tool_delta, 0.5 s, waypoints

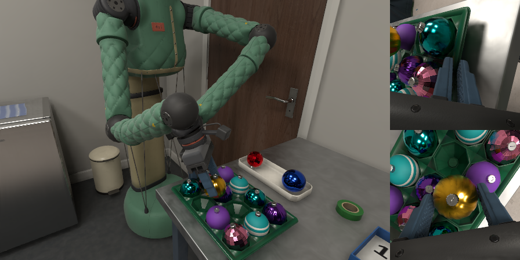R 55 353 466, 42 90 -9, -22 0 -98, 59. L 0 421 588, 4 55 -84, -32 80 51, 8. Camera 454, 1 40 92, 100 -2 0

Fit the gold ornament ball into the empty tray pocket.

R547500546500499500498 L500501500500500500499
